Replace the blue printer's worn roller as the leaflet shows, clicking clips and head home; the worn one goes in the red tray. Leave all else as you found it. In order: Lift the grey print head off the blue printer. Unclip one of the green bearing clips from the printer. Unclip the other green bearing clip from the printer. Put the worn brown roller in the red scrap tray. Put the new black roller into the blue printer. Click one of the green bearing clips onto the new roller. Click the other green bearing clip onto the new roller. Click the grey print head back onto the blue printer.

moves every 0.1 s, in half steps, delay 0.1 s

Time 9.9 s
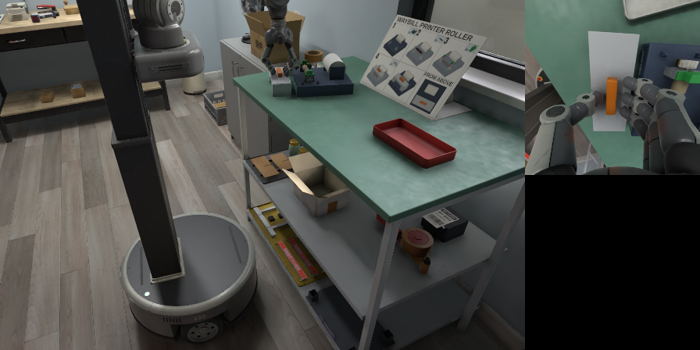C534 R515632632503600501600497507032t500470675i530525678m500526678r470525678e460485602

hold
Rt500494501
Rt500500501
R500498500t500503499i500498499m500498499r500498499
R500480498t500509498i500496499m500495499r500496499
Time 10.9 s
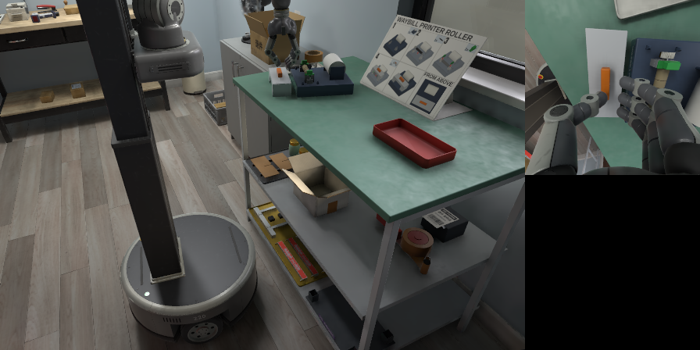C534 R519622630503600501600497507021t500477674i530521677m500522677r470521677e458481598

hold
hold
Ri500502500r500502500
Rt500490504i500515503m500509503r500514503
Rt500469507i500547504m500530506r500547504
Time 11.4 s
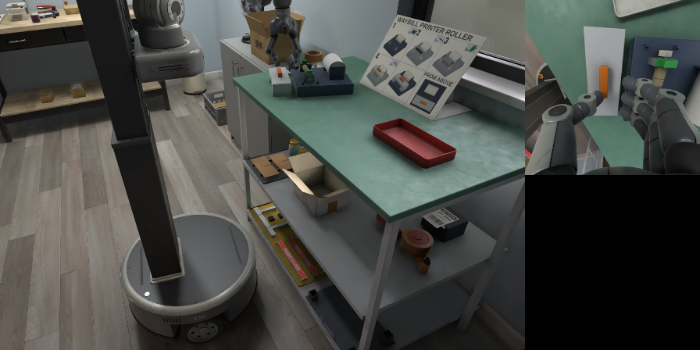C534 R520622629503600501600497507030t500473676i530526678m500526678r470526678e458480598

Rt500448503i500575493m500546503r500579491
Rt500445497i500581478m500555497r500583478
Rt500459494i500558475m500540494
hold
Rt500489496i500512491r500508493
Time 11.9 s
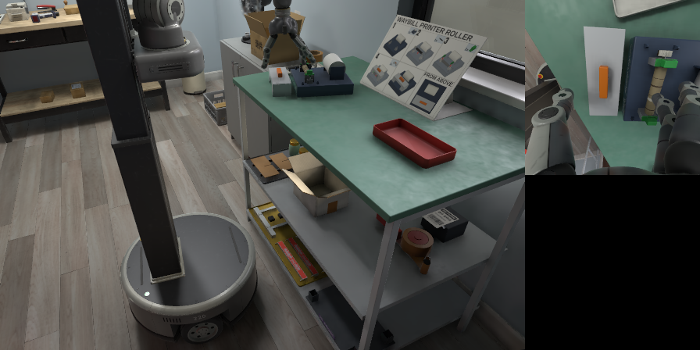C534 R520622629503600501600497507149t500414679i530618663m500586680r470619662e458480598

Rr500505496
R500500500500502500500t500501499m500497500
R505494497500510500500t500510499m500488500
R509488493500520500500t500511500
R513482492500528498500t500510499m500490499
